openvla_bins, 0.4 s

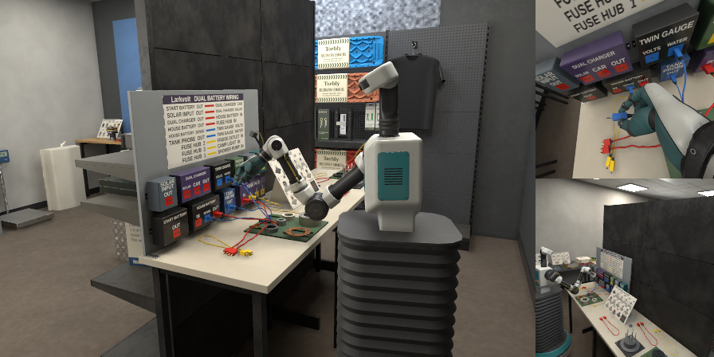R -123 15 1626, -40 76 -51, -62 18 76, 0, tips 12 37 124, 20 58 126, 7 45 63, -10 43 56, -22 41 51. Base. Camera 1453, -2 -98 -21

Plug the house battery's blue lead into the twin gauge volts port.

108 126 164 112 203 123 0 129 128 127 128 128 128 128 128 128 128 128 128 128 128 128 128 128 128
